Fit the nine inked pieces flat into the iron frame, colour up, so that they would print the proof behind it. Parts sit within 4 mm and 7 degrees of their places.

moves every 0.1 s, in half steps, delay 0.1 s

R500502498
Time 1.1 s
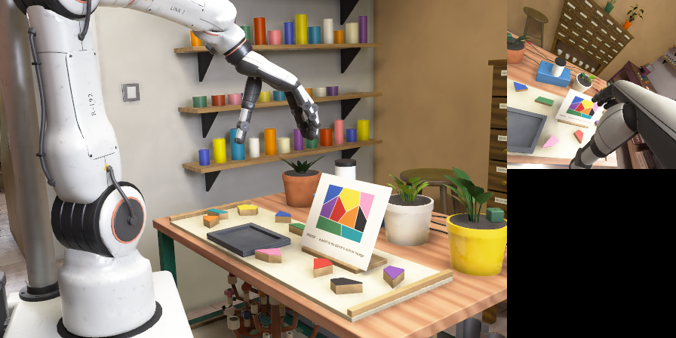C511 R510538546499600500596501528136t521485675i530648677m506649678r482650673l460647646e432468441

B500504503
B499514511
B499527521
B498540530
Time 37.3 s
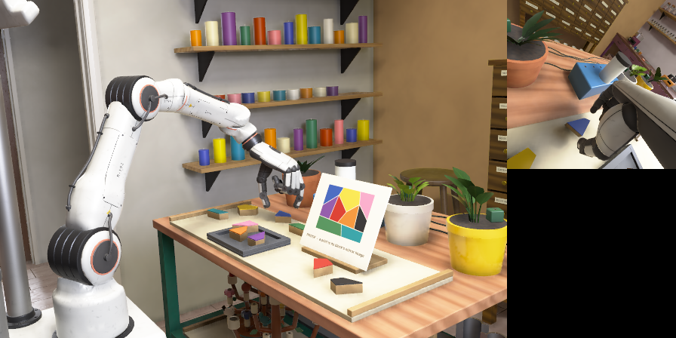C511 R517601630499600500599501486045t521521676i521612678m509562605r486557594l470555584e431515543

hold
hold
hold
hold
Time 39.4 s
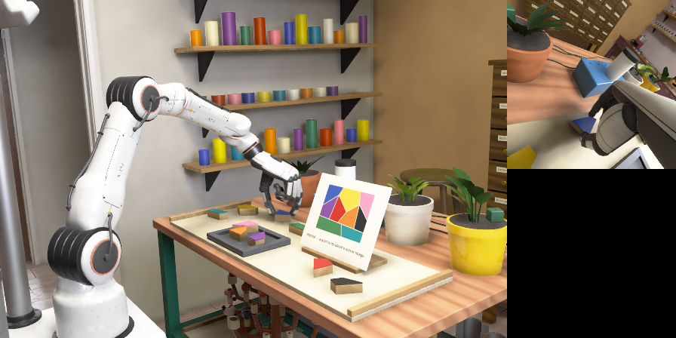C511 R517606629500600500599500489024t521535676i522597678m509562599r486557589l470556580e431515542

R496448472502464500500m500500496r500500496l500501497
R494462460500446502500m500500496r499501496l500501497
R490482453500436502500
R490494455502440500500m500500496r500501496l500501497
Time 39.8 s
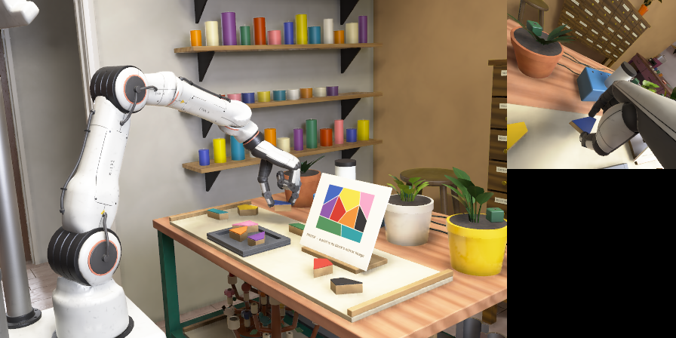C511 R516598622499600500596501526024t521535676i522597678m509562594r486558584l470558576e425508528

R491498459502446500500m500500496l500501497
R494502464500452502500m500501496r500501497
R495502466502456502500
R495502468502458502500m500502498r499502499
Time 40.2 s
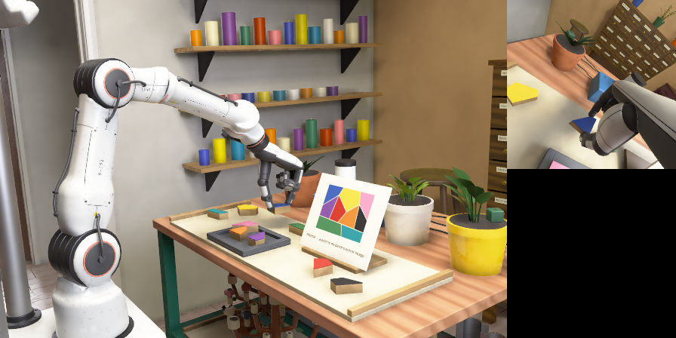C511 R514598614499600500580501560024t521535676i522597678m510563590r486558581l469559573e422505519

R493500469502460500500
R494502471500462502500
R494502471500460502500r500502499
R496502470500458502500
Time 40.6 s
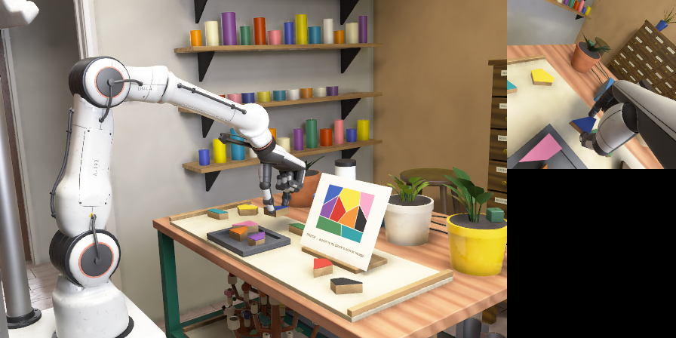C511 R513598608500600500558500582025t521535676i522597678m509564589r486560580l469559573e421505516

R495502468500456502500
R493502467500452502500
R492502463500448502500
R492502461501444504500
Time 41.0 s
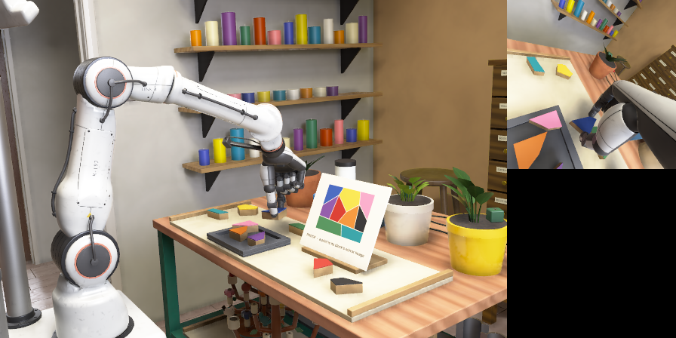C511 R512598601501600500525500597025t521535676i522597678m509564589r486561580l469559573e424505515

R491504457501438504500
R489504451499430504500
R489504447499424504500
R491504447499424504500
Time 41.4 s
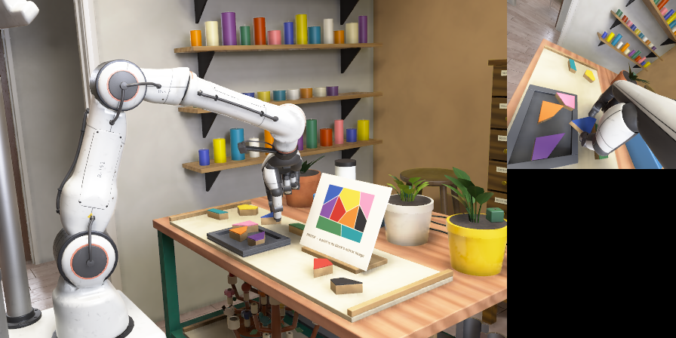C511 R510598591501600502474499597025t521535676i522597678m509564589r486561580l469559573e433507517

R491504451497430505500
R491502457497440505500
R493506467497454505500
R494516481497474505500
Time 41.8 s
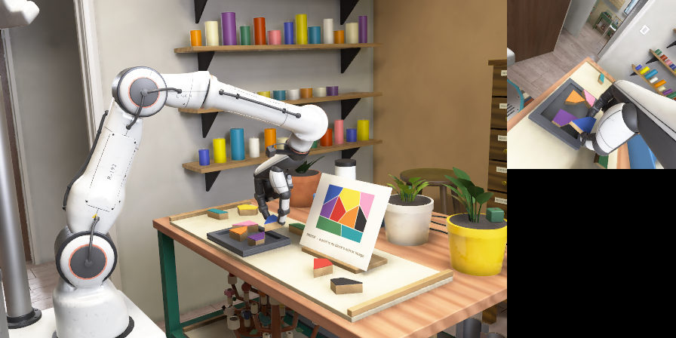C511 R509598583501600503434498575025t521535676i522597678m509564589r486561580l469559573e442511520

R496518493495488503500
R497510497
hold
hold
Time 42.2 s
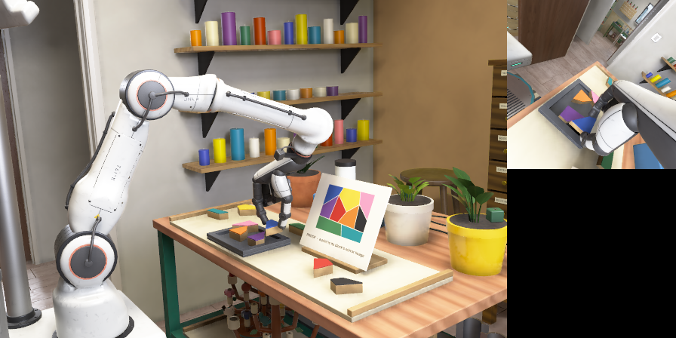C511 R508600582499600501430499572025t521535676i522597678m509564589r486561580l469559573e444512521

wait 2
R498502500500500502500
R496502501499500504500
R496504501
R496508501
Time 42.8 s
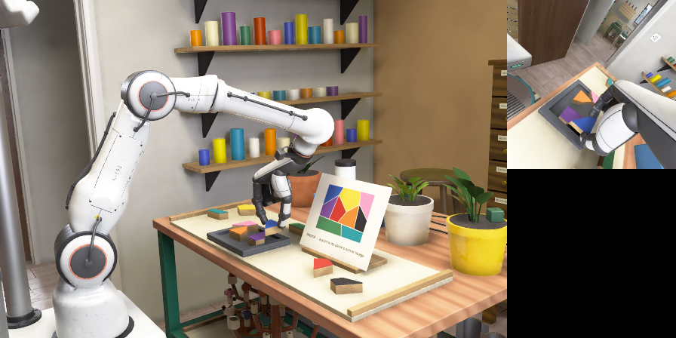C511 R508600582497600500430498572025t521535676i522597678m509564589r486561580l469559573e445513521

R498510498
R498512498
R498512498
R496512499
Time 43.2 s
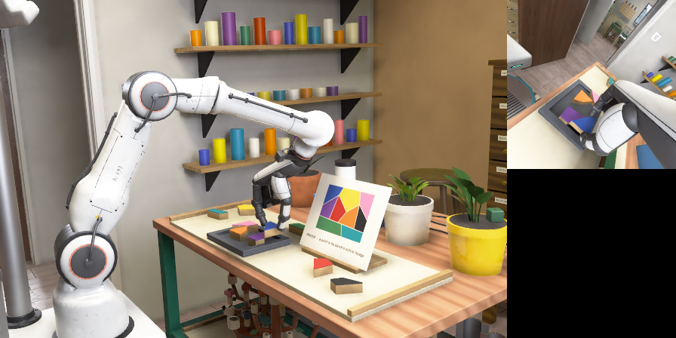C511 R507602582497600500430498572025t521535676i522597678m509564589r486561580l469559573e445513522

R496510499
R496510499
R498512498
R500512498
